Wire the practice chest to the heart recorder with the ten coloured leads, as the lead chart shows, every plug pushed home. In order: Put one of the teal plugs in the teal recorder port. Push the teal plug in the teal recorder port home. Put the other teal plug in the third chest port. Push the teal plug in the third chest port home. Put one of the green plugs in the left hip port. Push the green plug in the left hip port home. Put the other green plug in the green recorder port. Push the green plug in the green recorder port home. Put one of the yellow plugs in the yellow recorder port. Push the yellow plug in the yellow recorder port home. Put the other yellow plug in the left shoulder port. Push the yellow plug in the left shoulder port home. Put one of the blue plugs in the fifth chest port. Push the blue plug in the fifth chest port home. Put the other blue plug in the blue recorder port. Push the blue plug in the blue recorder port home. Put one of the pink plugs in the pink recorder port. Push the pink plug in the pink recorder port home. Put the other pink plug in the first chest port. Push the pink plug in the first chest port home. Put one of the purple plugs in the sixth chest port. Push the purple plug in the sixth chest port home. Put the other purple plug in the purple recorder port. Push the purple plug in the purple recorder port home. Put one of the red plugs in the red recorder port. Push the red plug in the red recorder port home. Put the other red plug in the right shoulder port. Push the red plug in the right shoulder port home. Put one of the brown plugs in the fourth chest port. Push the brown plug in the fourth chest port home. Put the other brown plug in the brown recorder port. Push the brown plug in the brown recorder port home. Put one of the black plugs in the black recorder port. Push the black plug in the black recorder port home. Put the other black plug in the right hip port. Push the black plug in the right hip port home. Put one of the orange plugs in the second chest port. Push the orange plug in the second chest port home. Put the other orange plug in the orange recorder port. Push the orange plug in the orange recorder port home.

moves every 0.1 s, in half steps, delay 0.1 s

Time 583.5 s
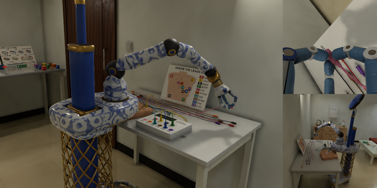C516 R636620597550581470431558543010t500489631i512506632m487506632e539532585

hold
hold
B498504500
B495512500
Ri494499497 B491521500
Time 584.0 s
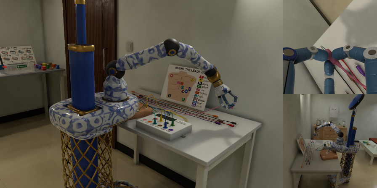C516 R636620597549582470431558543010t500489631i512506632m487506632e539532585

B488529500
B485536500
B483540499
B482543499
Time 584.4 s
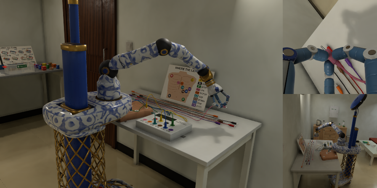C516 R624620602549582470431558543010t500489631i512506632m487506632e527532590

B482544500
Rm506499497 B482543500
B483540500
B485535500
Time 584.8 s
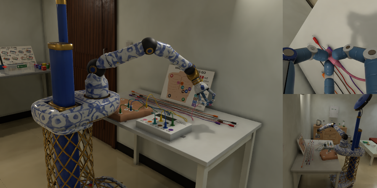C516 R605620609550581470431558543010t500489631i512506632m487506632e508532597

B488528500
B492521500
B495512500
hold
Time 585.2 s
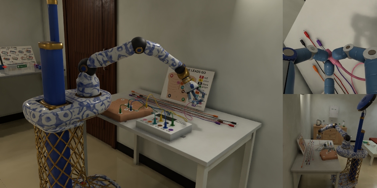C516 R593620614550581470431558543010t500489631i512506632m487506632e495532602

hold
hold
hold
hold
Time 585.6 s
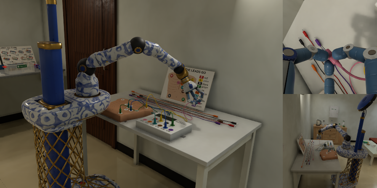C516 R591620614549581470431558543010t500489631i512506632m487506632e494532603

Ri494499496
hold
hold
R479500496504504507500m506499496
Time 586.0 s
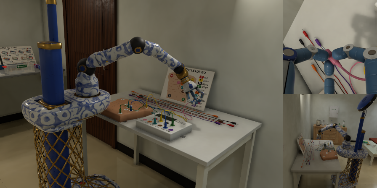C516 R591620614549581470431558543010t500489631i512506632m487506632e494532603

R455498491510510516500
R438496488515514521500
R428498487520514526500
R425500487521516527500t500500501
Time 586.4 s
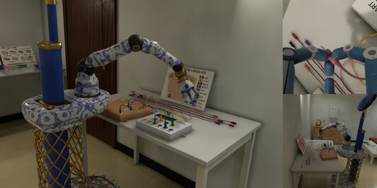C516 R583620613540587472429548551010t500489631i512506632m487506632e492529599

R424498485521516527500
R422498487521516527500e476490450
R422498487524516527500
R422500484524516527500
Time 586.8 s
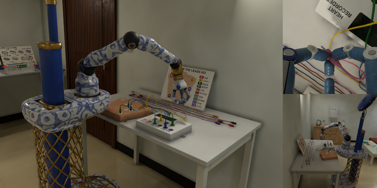C516 R563620610518597485429524566010t500489631i512506632m487506632e487524590

R422500484525516526500
R422500487527516524500
R422500484525516523500
R422500484525516523500
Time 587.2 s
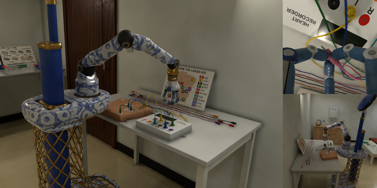C516 R546620607500600501435499576010t500489631i512506632m487506632e480522579

R422500484528516523500
R422500484530518521500e458510438
R421502485528516520500i493500496e452514437
R421502485528516520500
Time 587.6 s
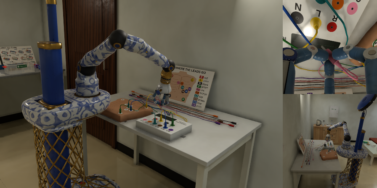C516 R529620604487597522447475581010t500489631i512506632m487506632e471522567

R422504484530516519500
R429516485531516517500i494499496
R439530487530516516500
R456548490525512514500
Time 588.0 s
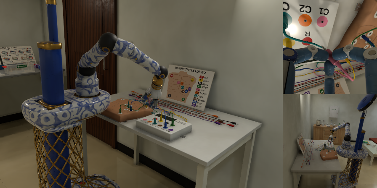C516 R513622602479588543461452579010t500489631i512507632m487506632e460526555

R472560494518508510500
R486556497510506504500
R496542499
R500522500500500500500
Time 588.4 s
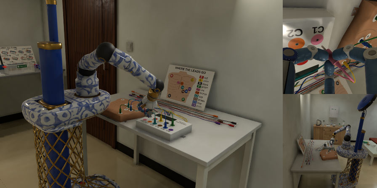C516 R508633601477581554469441574010t500489631i512507632m487506632e458536547

R500508500
hold
hold
hold
R501504501
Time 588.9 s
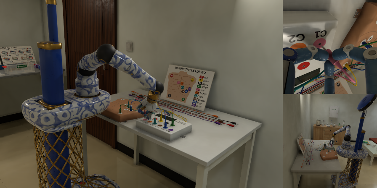C516 R508635601477581554469441574010t500489631i512507632m487506632e458538547

R503508500
R503508500
R501508501
R501506507
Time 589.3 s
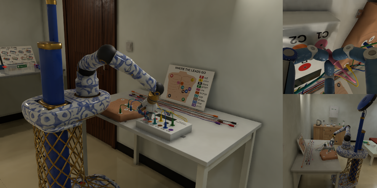C516 R508637601477581554469441574010t500489631i512507632m487506632e459539547

R501506510
R501504507
R501504501
Rm506499496
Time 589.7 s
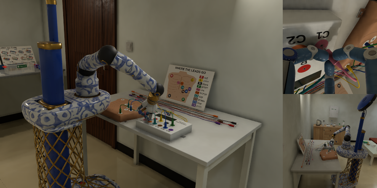C516 R508638602477581554469441575010t500489631i512507632m487507632e460540547

hold
Ri495497496
hold
R500500500499500499500i493496495m508498495
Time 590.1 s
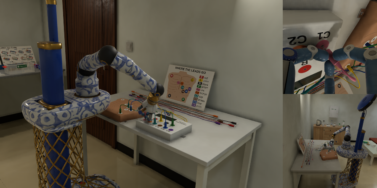C516 R509638602477581554469441575010t500489631i512508632m487507632e460540547

R500500497490500496500t500503498i489494492m512496492
R500500494482500493500t500505497i488494491m513495491
R501500493477500491500
R501500490477500491500i487494491
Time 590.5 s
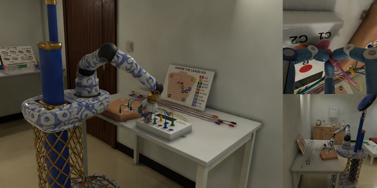C516 R509638602480585548467448578009t500490630i512507632m488506631e460536549

R501502493486500494500t500502499
R500506497494500497500
R500508500t500501500
R500510500
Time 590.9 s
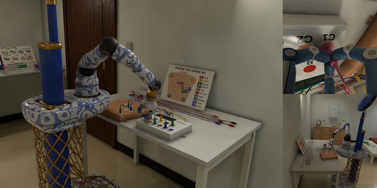C516 R509639600484591539465458584008t500491629i512506632m488506631e461530552

Rt500505497i487493491m512494492
Rt500505497
hold
hold
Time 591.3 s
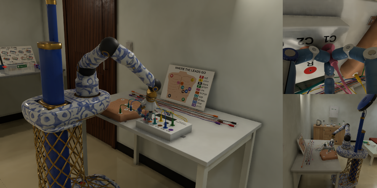C516 R509640600484591539465458584008t500491630i512506632m488506631e461531552

R500502500t500509494i482490486m518491487
R500500500t500511492i479489482m521489483
R500498500t500507495i484492487m516492488
Rt500498500i494498496m505498496
Rt500491503i502503500m497503500
Rt500490503i504504500m496504500
Rm496505501
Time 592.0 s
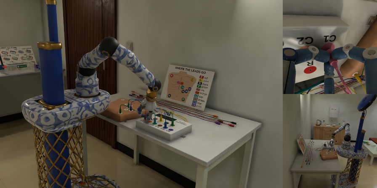C516 R509639600484591539465458584009t500489630i512506632m488505632e461531552

Rt500497501i503503500
Ri501500500m499501500
Rm500499500
hold
R499500501497500500500
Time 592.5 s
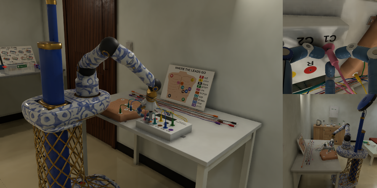C516 R509639600484591539465458584021t500482633i516509632m484509632e461531552

R500498503486500494500e504474518
R500496503472500489500
R499494504465500484500
R499494507463500486500
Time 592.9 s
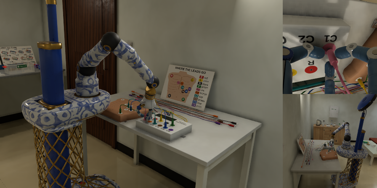C516 R509639600489596526463472589020t500482633i516509632m484509632e462525557

R499496507463500486500
R500496506466500486500
R500494503479500490500
hold
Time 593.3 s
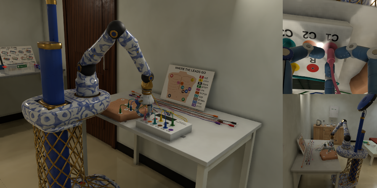C516 R509639601499600501461498592020t500482633i516509632m484509632e467511576

hold
Rt500503500i498499501m502499501
Rt500505500i496498501m504498501
Rt500505500i496498500m504498500
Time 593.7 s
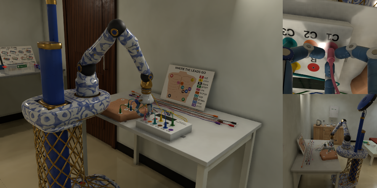C516 R509639600500600500462500592020t500482633i516509632m484509632e468509579

Rt500505500i495497500m505497500
Rt500504500i495497500m505497500
Rt500505500i499500500m502499500
Rt500505496i491495493m508495493
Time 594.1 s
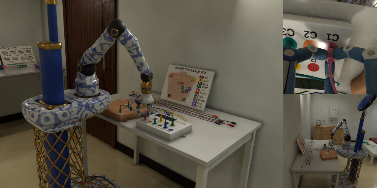C516 R509639600500600500461500592010t500488633i512507634m489506634e468509579

Rt500511490i483490484m517491484
Rt500513488i480488481m520489481
Rt500510492i484491486m516491487
R500500500
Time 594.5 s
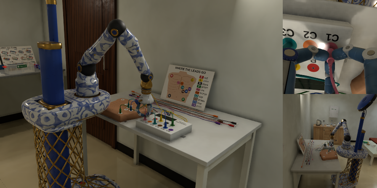C516 R509639600500600500462500592007t500490632i511506632m490506632e468509579

R500504500
R500508500m515492487
R501512499t500512491i482490484m517491485
R501514499t500513490i480489482m519490483
R500516500t500515488i478488480m521488481
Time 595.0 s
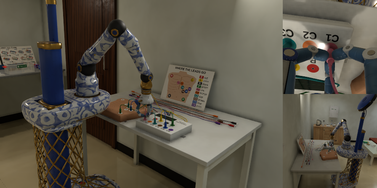C516 R509639600500600500461500592007t500489631i511506632m490506632e468510579

R500518500t500515489
R501516501
hold
hold
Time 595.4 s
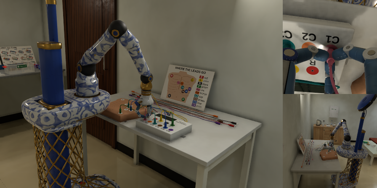C516 R509641600500600500461500592007t500490631i512506632m490506631e469511579

Rt500511491i482490486m516491486
R501506501t500504497i493496496m506496496
R501504501t500499500i500500501m500500501
R501502499t500499500i501501500m499501500
Rt500498500i501501500m498501500
Rt500498500i502501500m498501500
Rt500494500i505503500m495503500
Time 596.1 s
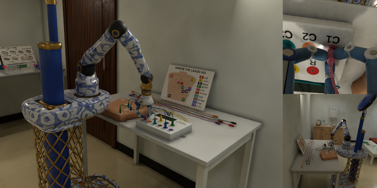C516 R509641600500600500461500592011t500487631i513507632m488507632e469511579

Rt500494501i505503500m495503501
Rt500495501
R499496501i501501501
R499476501
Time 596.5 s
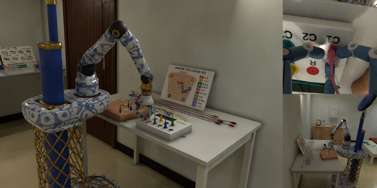C516 R509641600500600500462500592023t500481632i518510632m484509632e469511579

R500454500500502500500i499500500
R504432493497514500500t500499500
R507420493496528499500e452456519
R504428521493542499500e466456539
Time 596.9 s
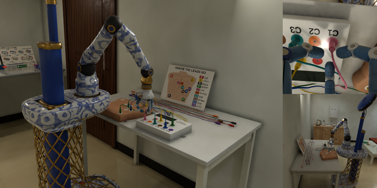C516 R509630599500600498468502595023t500480632i517510633m483509632e463505580

R500446554490548499500t500503500i498499500m502499500e487464561
R498466581490550499500t500505500i496497500m504498500
R495480592492552500500
R494490596491552503500t500499500i499500500m501500500
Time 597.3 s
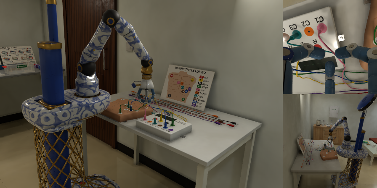C516 R509619612500600491504509600018t500483632i515509633m486508633e459497592

R494496599491550503500t500501499i497498498m503498498
R494500599491550503500t500501500i498499500m501499500
R494502599491552503500t500501500i498499499m502499499
R494502599493552504500t500503498i495497497m505497497
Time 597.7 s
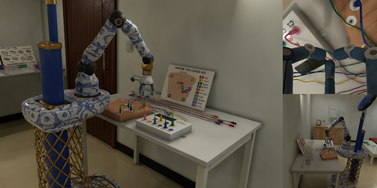C516 R507618633493599485541516590013t500485632i513507632m488507632e465498606

R494500599494550506500t500501501i500500501m500500501
R494500596493550507500t500501500i498499500m501499500
R494500596493552507500t500500501i502501502m498501502e536534548
R494502596496552507500t500500501
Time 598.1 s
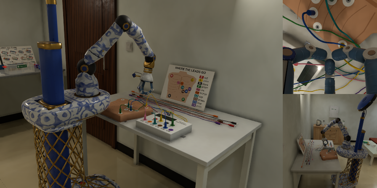C516 R505618654483597483571524567010t500486632i511506632m490506632e473503619

R494502596496550507500
R494500596497550508500
R494502596499550507500
R494506593500552508500
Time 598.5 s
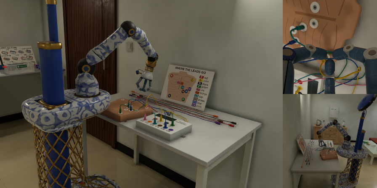C516 R503618676471595488589531534011t500486633i512507632m489506632e479511630

R495512592500552508500
R495520589500550508500
R495530586503550509500
R495538583506552509500
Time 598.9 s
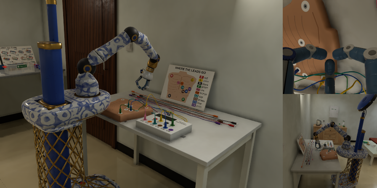C516 R502621693463593498593537503011t500486633i512507632m489506632e483519640

R495546581506552509500e521546524
R497550579506552509500e518548524
R497552579506550509500e511544526
R495548572506548506500e510538521
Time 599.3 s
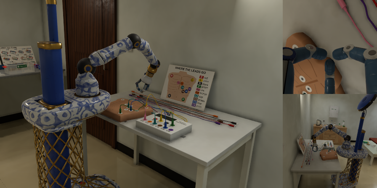C516 R500630712458590514584544469011t500486633i512507632m489506632e487530648

R495542564507544504500
R498534549507534501500
R500526537506524500500
R501512518504514501500
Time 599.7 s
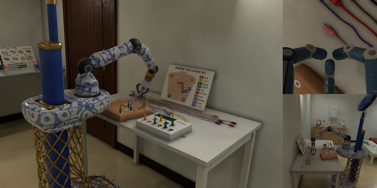C516 R499640728461587530567549445011t500486633i512507632m489506632e488537652

R501504504
hold
hold
R487510513500502497500
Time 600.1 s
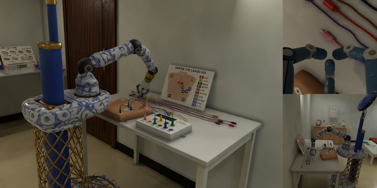C516 R500641729462586533564550442011t500486633i512507632m489506632e489539653

R476522527
R467534538501504499500
R467538538501504499500
R479532524
